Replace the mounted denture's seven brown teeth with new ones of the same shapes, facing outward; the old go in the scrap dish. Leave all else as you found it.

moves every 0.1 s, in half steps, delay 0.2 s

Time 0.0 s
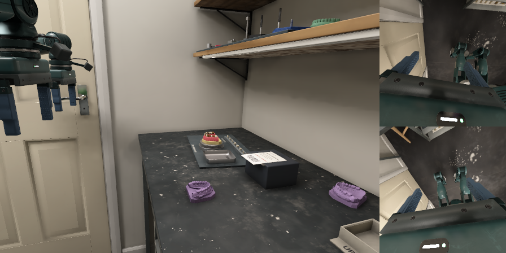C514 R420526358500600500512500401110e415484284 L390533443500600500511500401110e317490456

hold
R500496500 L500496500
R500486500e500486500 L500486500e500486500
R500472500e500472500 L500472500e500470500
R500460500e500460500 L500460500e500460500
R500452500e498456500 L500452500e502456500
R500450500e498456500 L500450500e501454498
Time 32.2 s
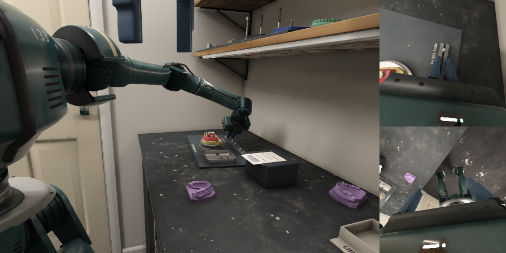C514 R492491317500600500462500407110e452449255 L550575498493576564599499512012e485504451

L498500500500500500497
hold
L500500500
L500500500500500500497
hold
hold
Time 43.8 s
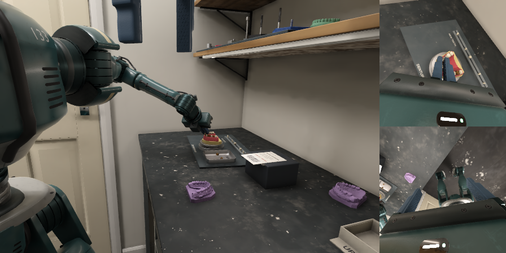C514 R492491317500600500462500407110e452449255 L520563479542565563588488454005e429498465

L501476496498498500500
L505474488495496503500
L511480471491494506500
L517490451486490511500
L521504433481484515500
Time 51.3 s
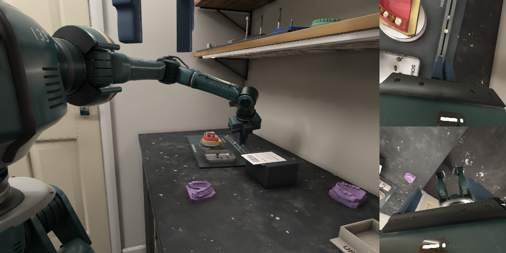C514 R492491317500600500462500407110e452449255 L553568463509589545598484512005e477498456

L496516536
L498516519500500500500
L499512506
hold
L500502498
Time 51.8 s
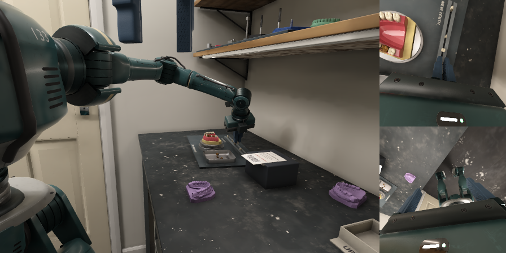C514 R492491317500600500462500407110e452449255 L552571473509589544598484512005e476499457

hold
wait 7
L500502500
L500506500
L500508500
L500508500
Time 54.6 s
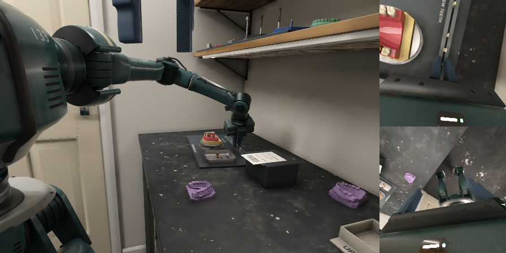C514 R492491317500600500462500407110e452449255 L552574473508588547598485513010e478499456

L501486498534496504500
L500490498536494506500
L500494498532496505500
L501496498523498503500
L502498500515498501500
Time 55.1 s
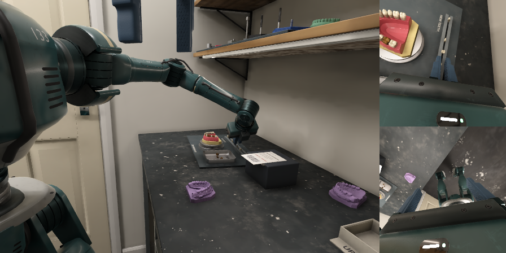C514 R492491317500600500462500407110e452449255 L552571472502570571598484512010e485501451

L500500500
hold
hold
hold
hold
hold
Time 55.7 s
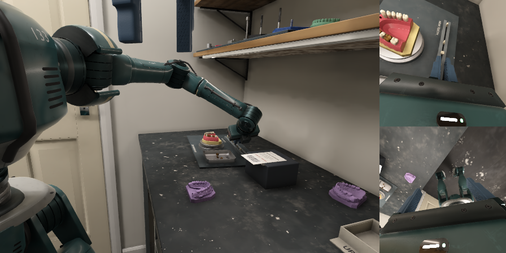C514 R492491317500600500462500407110e452449255 L552571472502566575598484512010e487502450

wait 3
L500502500
L500504500
L500508500
L500508500
L500510500
L500510500
L500508500
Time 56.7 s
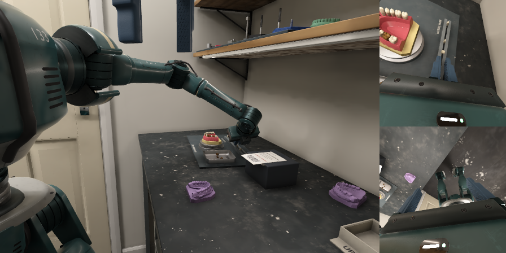C514 R492491317500600500462500407110e452449255 L552573472502566575598484512010e487502450

hold
L500502500
hold
hold
hold
L500500500500500502497
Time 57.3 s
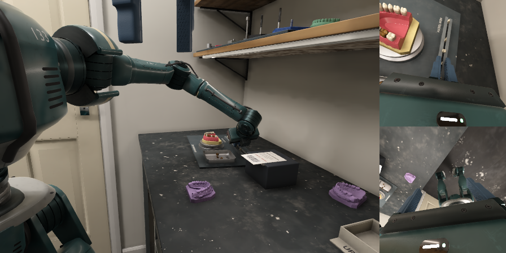C514 R492491317500600500462500407110e452449255 L552574472502566575598484512010e488502449

hold
hold
L500500500500500498497
hold
L502500500500500500500
L502500500500500500508
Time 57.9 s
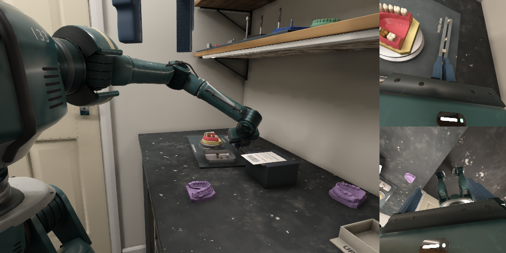C514 R492491317500600500462500407110e452449255 L552574472501566575598484512004e487502449

hold
hold
hold
hold
L502496500
L502490500
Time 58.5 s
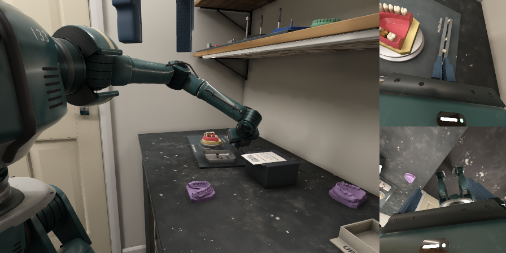C514 R492491317500600500462500407110e452449255 L552574472501566575598484512005e488502449

L500482500
L498476500
L496470501
L490464502500504502500
L474462504500514502500
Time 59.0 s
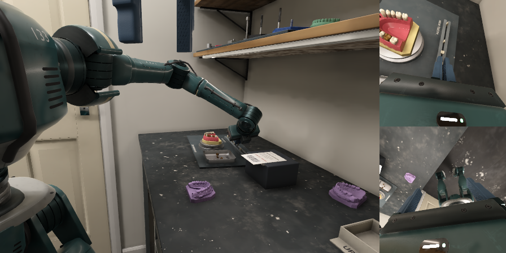C514 R492491317500600500462500407110e452449255 L552570472502566575598484512005e486501451

L455462511500524500500
L436464515500532500500
L424468518500538500500e369490548
L420472519500542500500e355492541
L420478517500544500500e348492526
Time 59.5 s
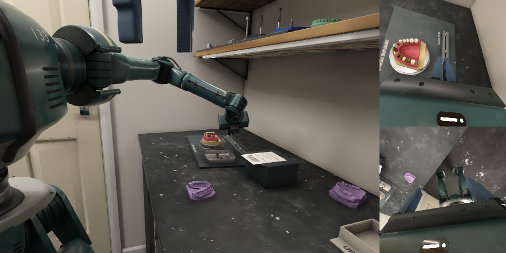C514 R492491317500600500462500407110e452449255 L541559475517565574598484492005e462498463

L426490516500540500500
L435504513500532500500
L455516511500522502500
L475520506500514502500
L488518503500506500500
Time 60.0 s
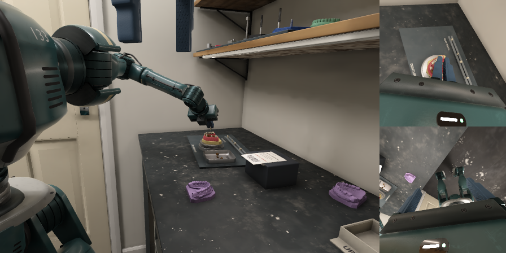C514 R492491317500600500462500407110e452449255 L522556479542565564589484458005e430494465

L496512501
L500506502
hold
hold
hold
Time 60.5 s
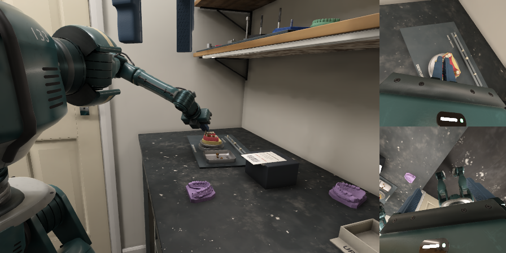C514 R492491317500600500462500407110e452449255 L519560479545565562587484454005e428494465

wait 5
L500500500500500498500
L500500500497500495500
L498502500496500491500
L498502500495500489500
L500500500493500489500
L500500498493500489500
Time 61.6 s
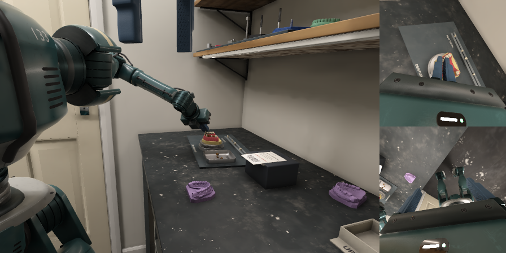C514 R492491317500600500462500407110e452449255 L519560479548564560586478455005e426495464

L500502500496500491500
L500502500497500495500
L500500500497500497500
L500498500500500498500
hold
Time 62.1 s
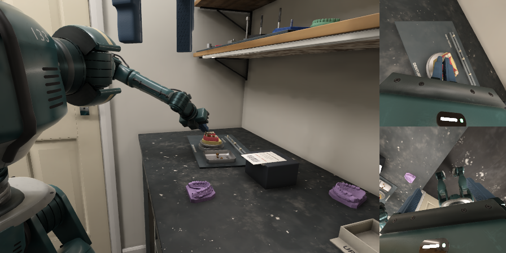C514 R492491317500600500462500407110e452449255 L519560479553563557584470456005e423496464

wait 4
L500502500
L500504500
L500504500
L500506500
L500506500
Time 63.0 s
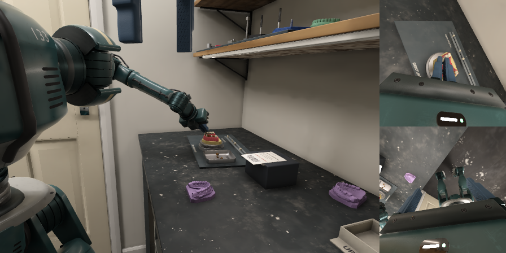C514 R492491317500600500462500407110e452449255 L519561479553563557584470456005e423496464

L500508500
L500508500
L500506500
L500504500
hold
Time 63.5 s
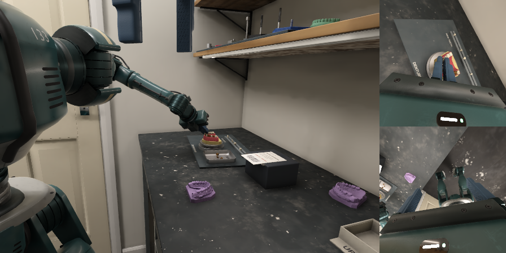C514 R492491317500600500462500407110e452449255 L519562479553563557584470456005e423497464

hold
L500502500500500500510
L500502500500500500505
hold
hold
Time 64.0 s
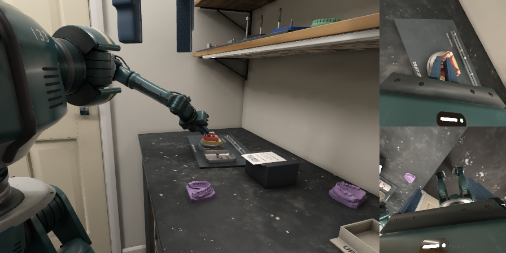C514 R492491317500600500462500407110e452449255 L519563479553563557584469456012e423497464

L500498500
L500494502
L500488502
L500484500500496502500
L500486498500486502500
L499490496499476504500
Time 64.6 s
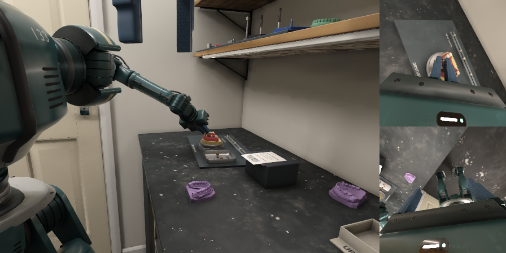C514 R492491317500600500462500407110e452449255 L519561480553563558585470456010e423496464

L499494494499464506500e553514508
L498498492500454508500
L497498488498448509500
L497498488498446509500
L497498488498446509500
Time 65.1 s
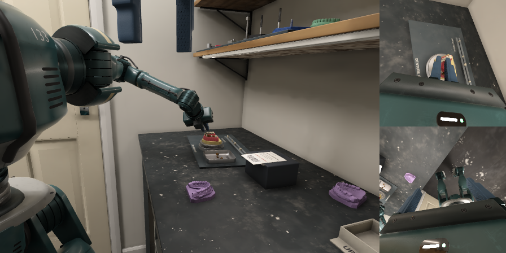C514 R492491317500600500462500407110e452449255 L519559478529566570595475485010e439499466

L498500490496450507500
L498504492495460505500
L497506497497474505500
L500506498499484502500
L500504498
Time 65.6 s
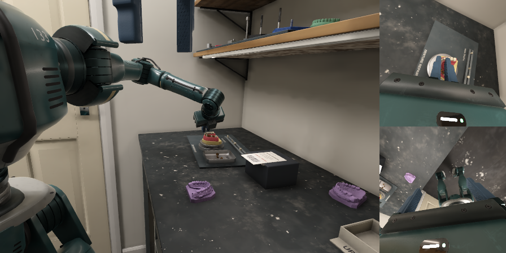C514 R492491317500600500462500407110e452449255 L518560476493569572594481528010e456500464

hold
hold
hold
hold
hold
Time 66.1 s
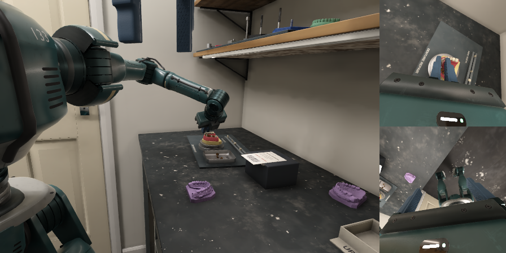C514 R492491317500600500462500407110e452449255 L518560476489569571593482532010e457500464

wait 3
L500502500
L500504500
L500506500
L500508500
L500510500
L500510500
L500508500
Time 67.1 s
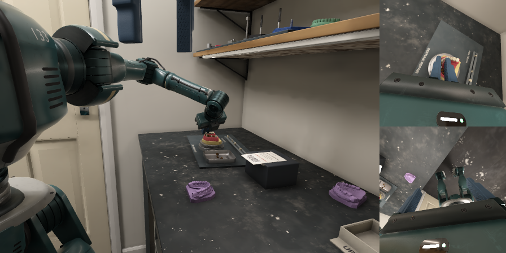C514 R492491317500600500462500407110e452449255 L518562476489569571593482532010e458500464

hold
L500502500
L500500500500500500497
hold
hold
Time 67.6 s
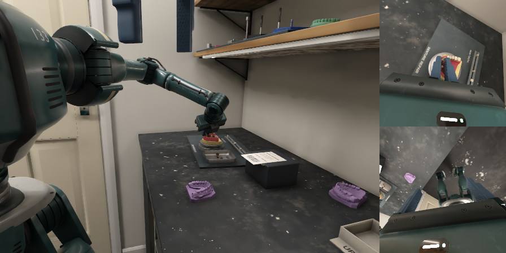C514 R492491317500600500462500407110e452449255 L518563476489569571593482532008e458499463

hold
L500500500500500500497
hold
hold
L500496500500500500507
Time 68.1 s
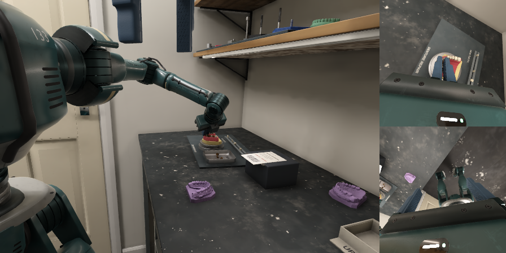C514 R492491317500600500462500407110e452449255 L518563476488569571593482532005e458499463

L500492500
L500484500
L502478500
L505476495498502500500
L507478486494502501500
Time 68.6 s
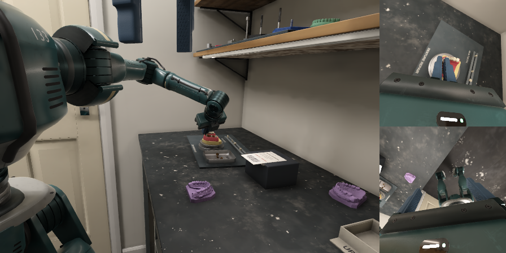C514 R492491317500600500462500407110e452449255 L518560476489569571593482532006e457499464

L512486474490502500500
L520496464484506502500
L528512454480508501500
L533526447476508502500
L534536443474508502500
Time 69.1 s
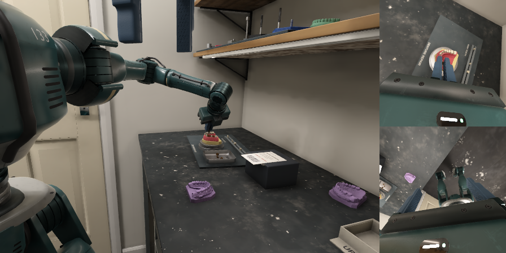C514 R492491317500600500462500407110e452449255 L522558468491577563595487530006e460499463

L534540443474508502500
L531542447476508502500
L528540452478506503500
L522538462482506502500
L516532472486504501500
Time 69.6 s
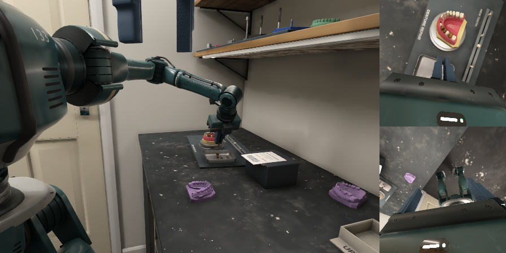C514 R492491317500600500462500407110e452449255 L531568453492589545597496525006e469499460

L509522486
L505514495
L500508500
hold
hold
